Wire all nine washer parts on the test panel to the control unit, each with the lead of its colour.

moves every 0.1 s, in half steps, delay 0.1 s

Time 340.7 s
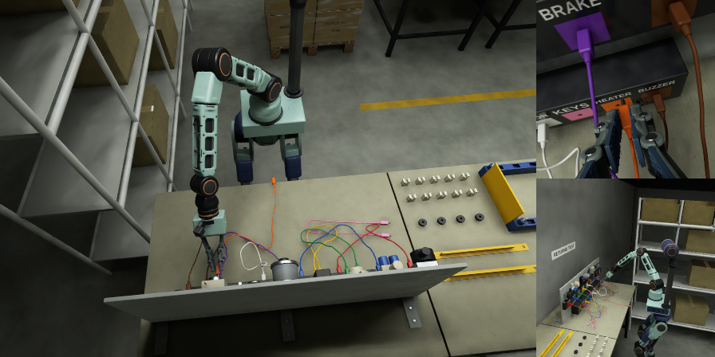C558 R449760328505578437400500491013e455650439

R509538496
R503544498
R501546497
R500532493
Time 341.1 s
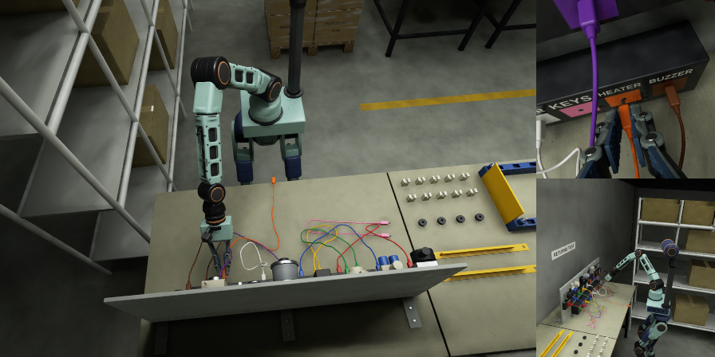C558 R453769327505578437400500491013e453655435

R501514490
R502508489
R502506484
R502502477
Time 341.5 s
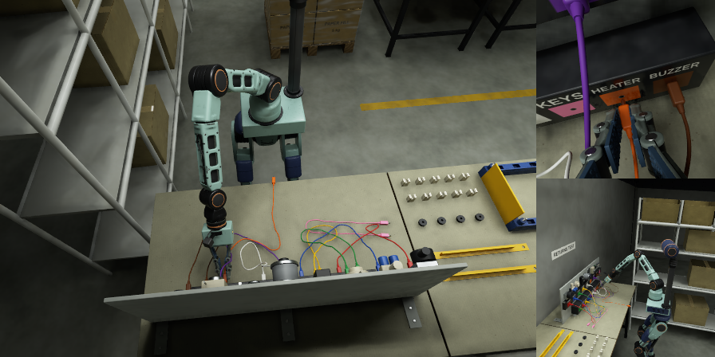C558 R453774325506577437400500491013e451659432

R502500474
R502500467
R503500462
R502500467496500501500
